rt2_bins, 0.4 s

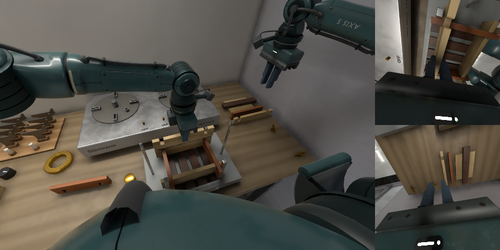R 450 -430 1037, 0 0 -100, 100 1 0, 18. L 391 -105 933, 0 1 -100, -100 1 0, 11. Base. Head -18 48. Camera 104 -24 1317, 64 -21 -74, -31 -95 0

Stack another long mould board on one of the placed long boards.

0 128 128 128 128 128 128 213 130 128 125 128 128 128 254 128 128 128 128 128
